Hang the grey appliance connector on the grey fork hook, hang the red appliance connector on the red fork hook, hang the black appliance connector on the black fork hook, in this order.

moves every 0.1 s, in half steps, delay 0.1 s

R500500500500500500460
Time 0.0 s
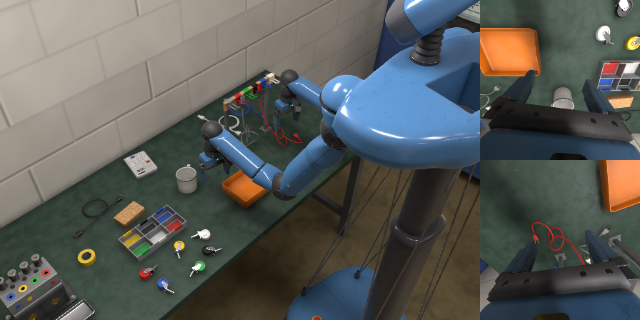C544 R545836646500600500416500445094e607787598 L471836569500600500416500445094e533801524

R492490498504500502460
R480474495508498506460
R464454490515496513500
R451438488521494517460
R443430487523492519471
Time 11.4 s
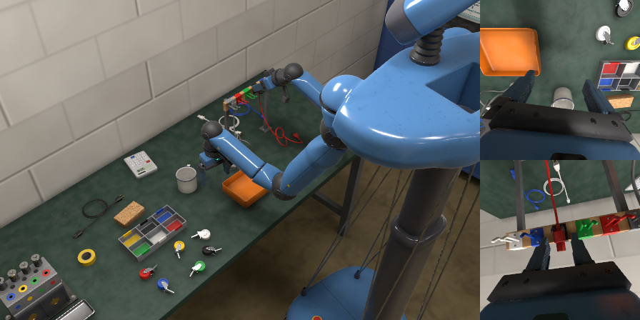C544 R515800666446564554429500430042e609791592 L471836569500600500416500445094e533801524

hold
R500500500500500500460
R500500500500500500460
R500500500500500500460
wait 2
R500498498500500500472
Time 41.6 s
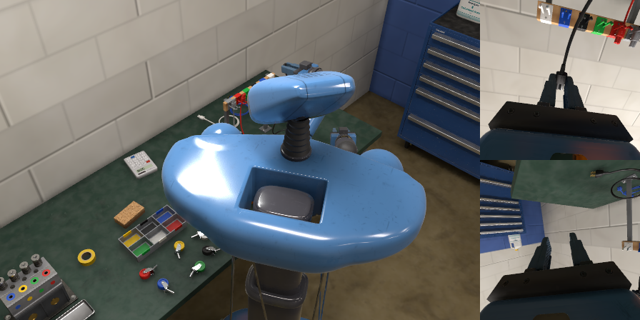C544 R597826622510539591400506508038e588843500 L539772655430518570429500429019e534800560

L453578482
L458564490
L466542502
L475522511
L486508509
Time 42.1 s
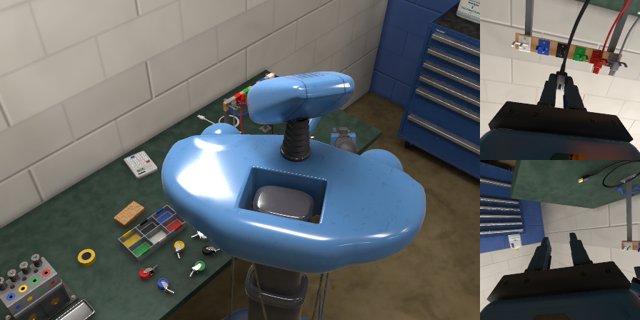C544 R597826622510539591401506508038e588843500 L528791652430518570429500429019e524816554

hold
hold
hold
hold
hold
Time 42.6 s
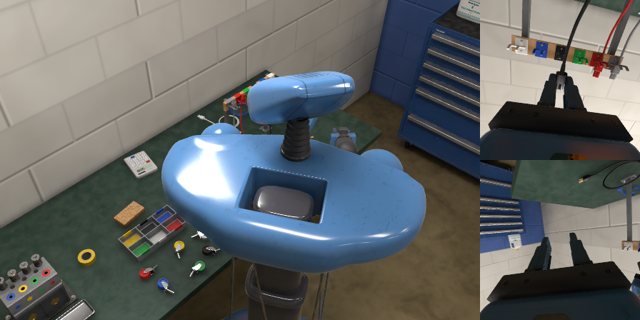C544 R597826622510539591401506508038e588843500 L526792653430518569429500429019e523817555

hold
L500498500
hold
hold
hold
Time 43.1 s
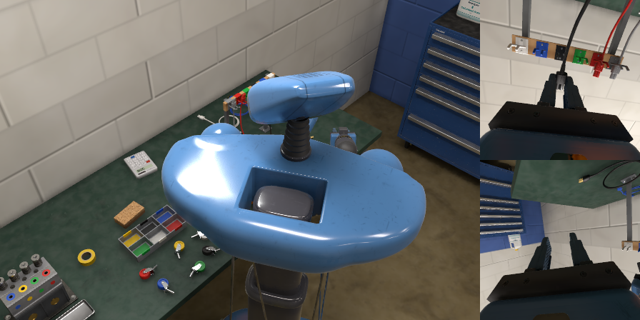C544 R597826622510539591401506508038e588843500 L526792653430518569429500429019e523816555

L491500512
L481500523500502500500
L475500529
L475500529
L475498527
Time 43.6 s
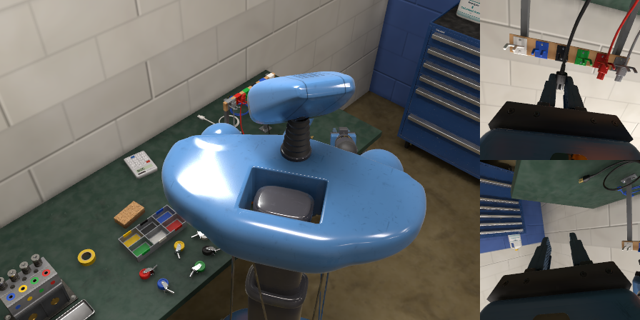C544 R597826622510539591401506508038e588843500 L523792657431518570429500430019e522816557

L475500525
L477504523
L481508519
L487516511
L496522504
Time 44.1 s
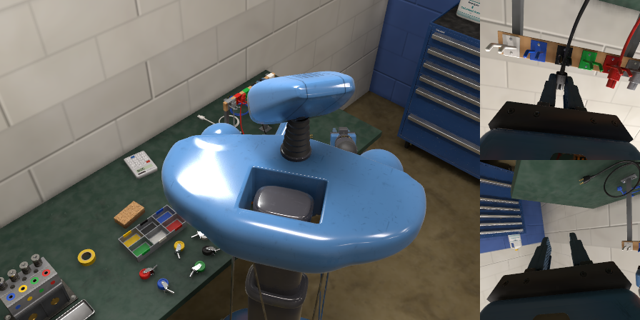C544 R597826622510539591401506508038e588843500 L516793664431518570429500430019e519814560

L498522500
L500520498
L500512498
L500504500
hold
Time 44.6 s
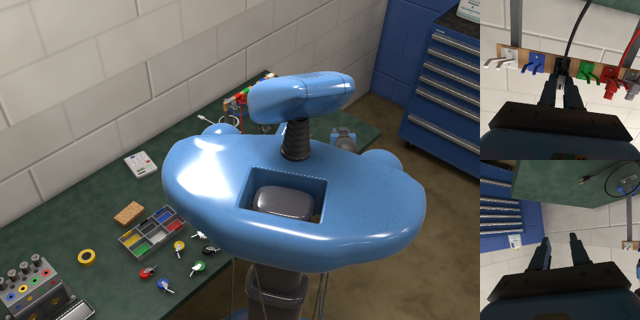C544 R597826622510539591401506508038e588843500 L516798664431517570429500430019e517816559

hold
L500502500500500500523
hold
hold
hold
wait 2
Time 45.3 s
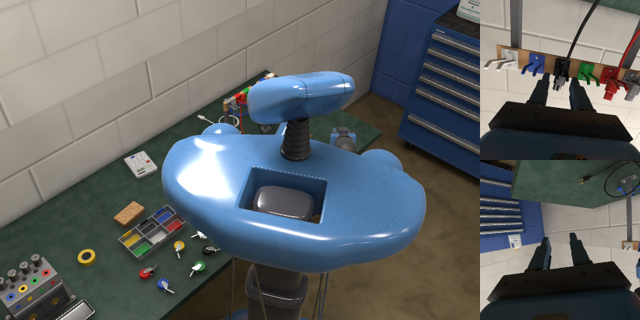C544 R597826622510539591401506508038e588843500 L516799665431517570429500430042e517816559

L506496492
L517494481
L532488467
L544478456
L546470452
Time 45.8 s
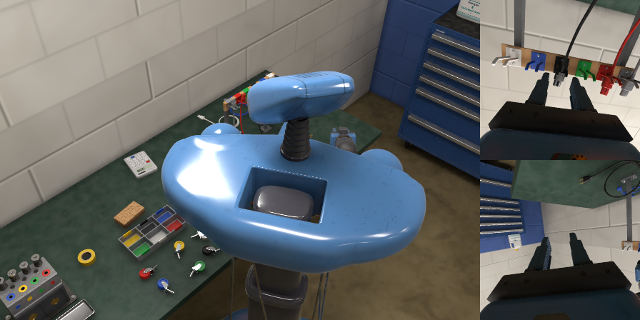C544 R597826622510539591401506508038e588843500 L519798661431517570429500430042e519817557

L542464454
L534466464
L525474475
L513484487
hold
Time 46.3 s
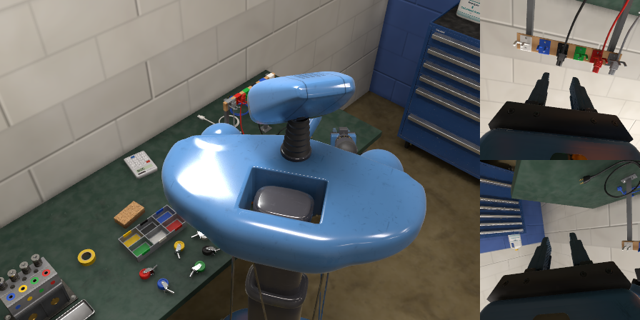C544 R597826622510539591401506508038e588843500 L530790650431517570429500430042e525816553

L500498500
hold
hold
hold
hold
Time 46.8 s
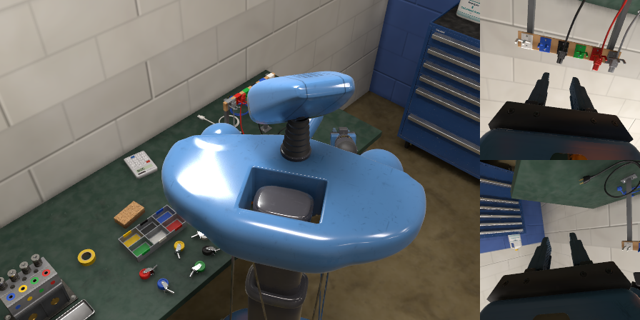C544 R597826622510539591401506508038e588843500 L531789649431517570429500430042e526816553

hold
hold
hold
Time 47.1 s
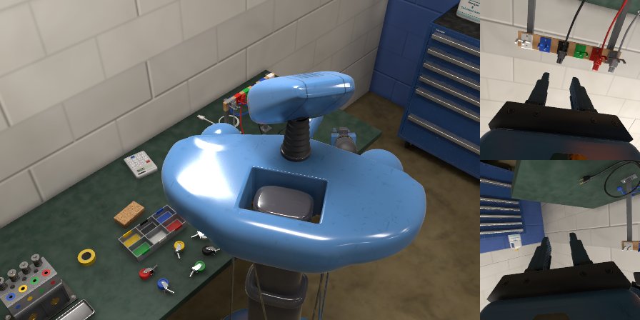C544 R597826622510539591401506508038e588843500 L531789649431517570429500430042e526816553

L500500498
done
